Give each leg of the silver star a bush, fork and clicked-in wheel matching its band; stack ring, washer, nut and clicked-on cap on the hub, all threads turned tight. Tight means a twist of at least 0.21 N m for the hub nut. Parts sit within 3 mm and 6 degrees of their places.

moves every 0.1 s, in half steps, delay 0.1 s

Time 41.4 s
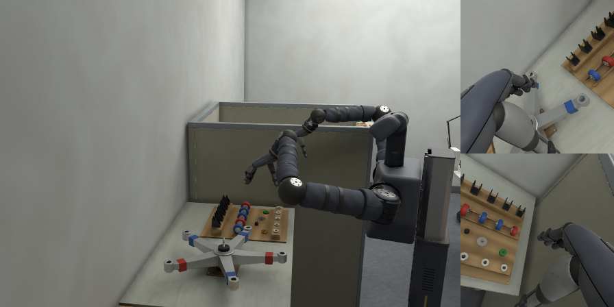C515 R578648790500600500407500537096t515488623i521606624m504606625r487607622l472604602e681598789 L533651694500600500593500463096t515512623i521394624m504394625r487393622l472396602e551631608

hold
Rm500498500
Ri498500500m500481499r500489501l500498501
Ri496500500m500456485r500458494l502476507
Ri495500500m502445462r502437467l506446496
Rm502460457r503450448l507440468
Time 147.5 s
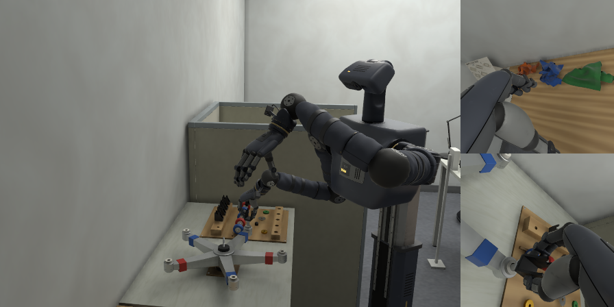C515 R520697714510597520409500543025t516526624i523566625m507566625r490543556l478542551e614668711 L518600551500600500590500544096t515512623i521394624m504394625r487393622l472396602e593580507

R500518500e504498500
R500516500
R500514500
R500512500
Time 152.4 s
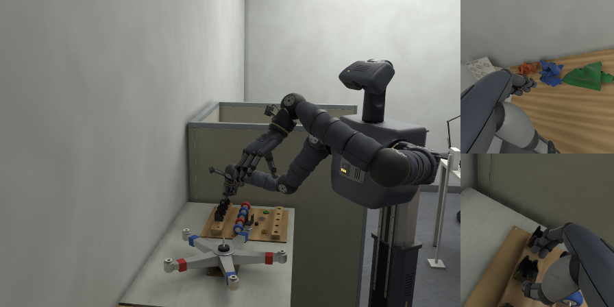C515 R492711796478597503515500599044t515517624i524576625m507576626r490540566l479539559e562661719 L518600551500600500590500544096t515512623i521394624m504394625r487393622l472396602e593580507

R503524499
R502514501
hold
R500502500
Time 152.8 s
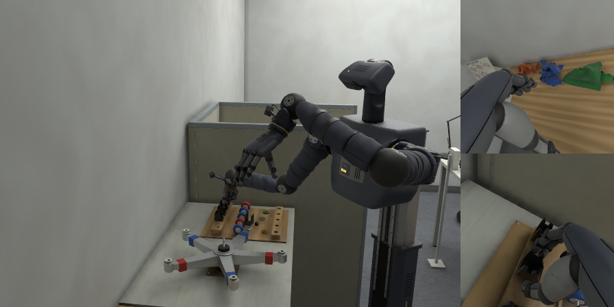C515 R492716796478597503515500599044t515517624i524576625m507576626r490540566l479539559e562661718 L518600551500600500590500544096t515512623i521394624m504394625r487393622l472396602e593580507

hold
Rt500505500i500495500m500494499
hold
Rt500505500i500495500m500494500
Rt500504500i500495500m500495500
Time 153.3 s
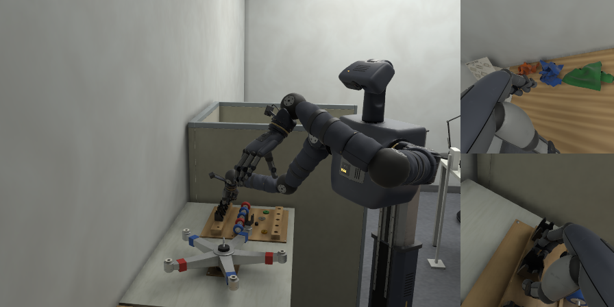C515 R492716796478597503515500599035t515521624i524571625m507571625r490540566l479539559e562661718 L518600551500600500590500544096t515512623i521394624m504394625r487393622l472396602e593580507

Rt500504500i500495500m500495500
Rt500504500i500495500m500495500
Rt501500500i500499500m500499500
Rt501513497i499494499m499494498r500500499l500500499
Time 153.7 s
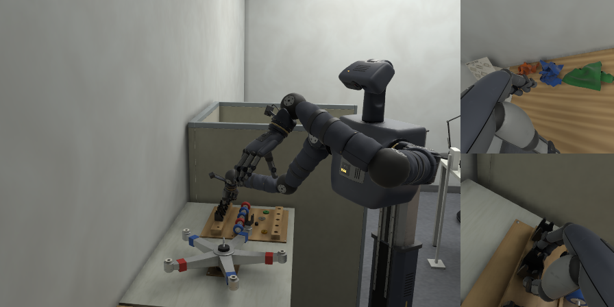C515 R492716796478597503515500599028t515524625i524567626m507567626r490540566l479539559e562661718 L518600551500600500590500544096t515512623i521394624m504394625r487393622l472396602e593580507

Rt502526492i498488497m499488495r500500497l501500497
Rt504535486i497483494m499483492
Rr500500497l501501497
Rt504534487i498481494m499482493r500500497l501500497
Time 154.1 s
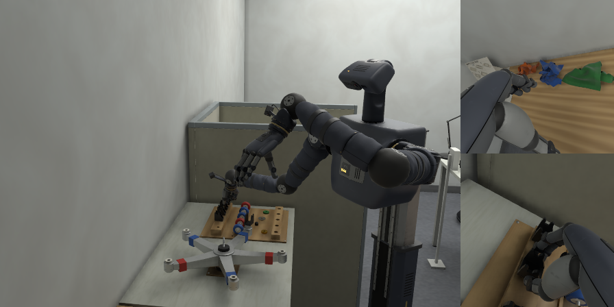C515 R492716796478597503515500599025t515526624i523566625m506566625r490540563l479539557e562661718 L518600551500600500590500544096t515512623i521394624m504394625r487393622l472396602e593580507

Rl500500498
Rr500500497l500500498
hold
R500494500r500501497l500501498
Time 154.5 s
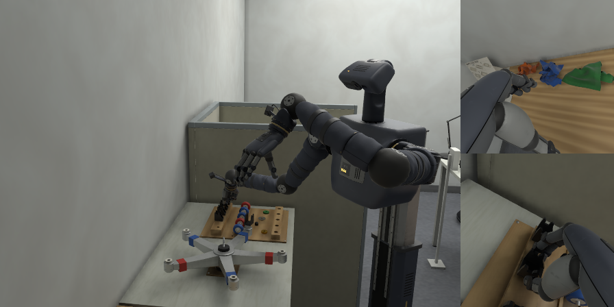C515 R492716796478597503515500599025t515526624i524566626m506566625r490540560l479539554e562661718 L518600551500600500590500544096t515512623i521394624m504394625r487393622l472396602e593580507

R500482500
R500470500
R500460500r499501499l500501499
R498450495500498500500
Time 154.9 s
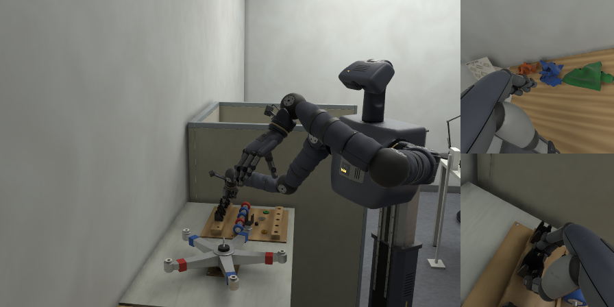C515 R492713796478597503515500599025t515526624i524566626m506566625r491541557l479540552e562661718 L518600551500600500590500544096t515512623i521394624m504394625r487393622l472396602e593580507

R497436488
R490428469500494500500m499483492r500501499l500501499
R481424444500488500500
R474430416498484499500e506516481
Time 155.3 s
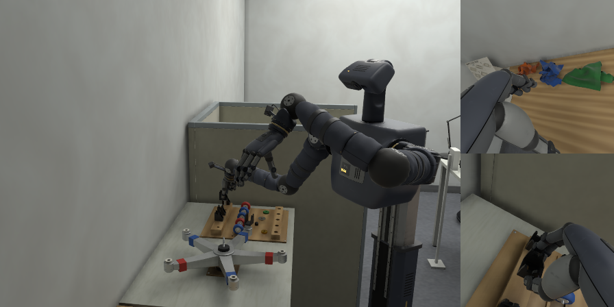C515 R491700793478597503513500599025t515526624i524566626m506566625r490542556l478541551e563662718 L518600551500600500590500544096t515512623i521394624m504394625r487393622l472396602e593580507

R467440398498482499500e504516476
R462452389500480500500
R462464384500480500500
R461472382498478499500
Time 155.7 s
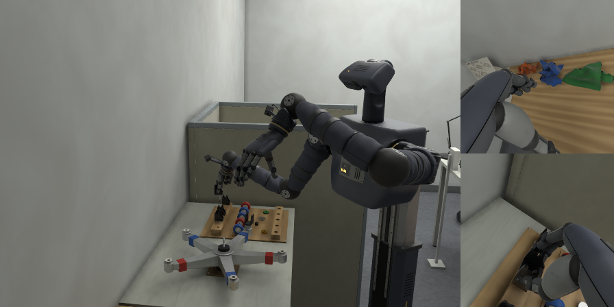C515 R483686770478597500499499600025t515526624i524566626m506566625r490542556l478542551e564667711 L518600551500600500590500544096t515512623i521394624m504394625r487393622l472396602e593579507

R459476381497476501500
R459480381499476502500
R462484380500476500500e488508468
R460486379498476499500e483506468
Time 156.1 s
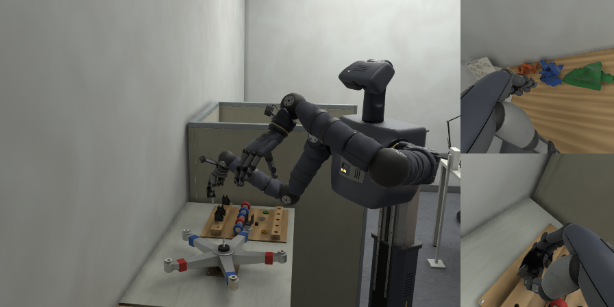C515 R475681744478597496482499598025t515526624i524566626m506566625r490542556l478542551e562669703 L518600551500600500590500544096t515512623i521394624m504394625r487393622l472396602e593579507

R460490379498478499500e481504465
R459492381500478500500
R459496381500478500500
R462498380497480501500
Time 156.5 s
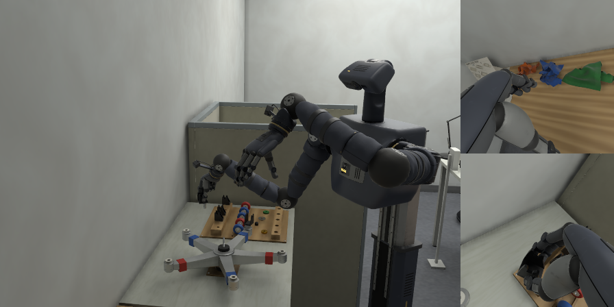C515 R467679718479598493466499594025t515526624i524566626m506566625r490542556l478542551e557670694 L518600551500600500590500544096t515512623i521394624m504394625r487393622l472396602e593579507

R462500380497482501500
R462500380500486500500
R460502379500492500500t503534486i497482493r500501500
R460504379497496501500
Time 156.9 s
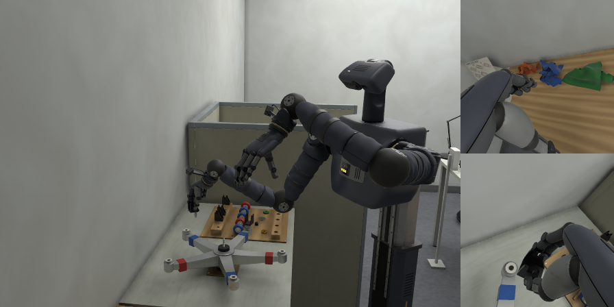C515 R460679696480598490456500590025t515526624i524566626m506566625r490542556l478542551e552670686 L518600551500600500590500544096t515512623i521394624m504394625r487393622l472396602e593579507

R460506379e465482441
R462510378500498500500e460476458
R462512380e459472453
R463516383e462468437
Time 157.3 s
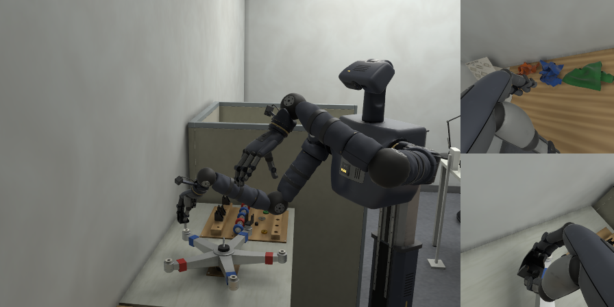C515 R452681670480597490454500589025t514526624i523566625m506566625r490543556l478542551e544666673 L518600551500600500590500544096t515512623i521394624m504394625r487393622l472396602e593579507

R463518383
R466522390
R469524403
R478526427
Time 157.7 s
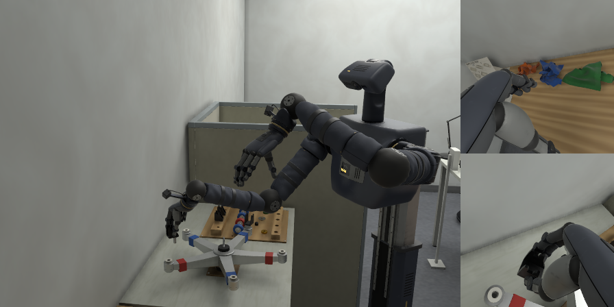C515 R443686643480598490454500589025t514526624i523566625m506566625r490543556l478542551e536656656 L518600551500600500590500544096t515512623i521394624m504394625r487393622l472396602e593579507

R486528452
R494524475
hold
hold
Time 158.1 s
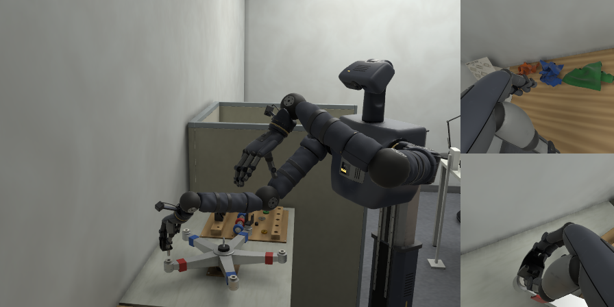C515 R440691634480598490454500589025t514526624i523566625m506566625r490543556l478542551e534653651 L518600551500600500590500544096t515512623i521394624m504394625r487393622l472396602e593579507

hold
hold
R497508501
R497518503500498500500
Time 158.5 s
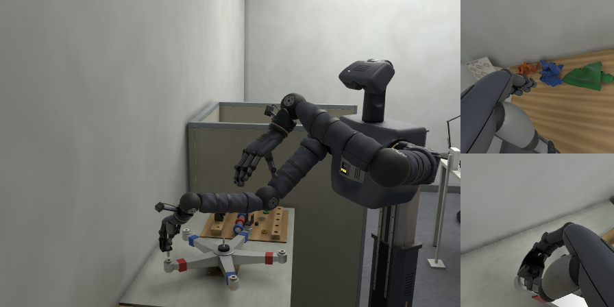C515 R440691633480597490454500589025t514526624i523566625m506566625r490543556l478542551e534653651 L518600551500600500590500544096t515512623i521394624m504394625r487393622l472396602e593579507

R497520503
R499518502
R500514500
R502516501
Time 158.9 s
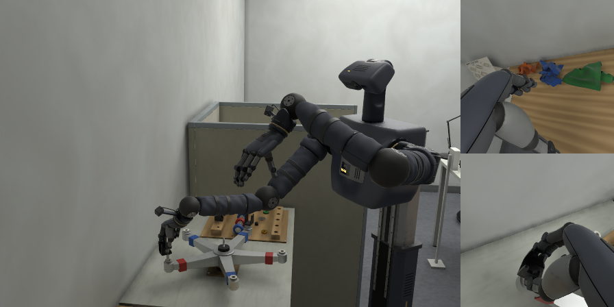C515 R439695634480597489453500588025t514526624i523566625m506566625r490543556l478542551e534653652 L518600551500600500590500544096t515512623i521394624m504394625r487393622l472396602e593579507

R502518501
R500518500
R500516500
R500514500
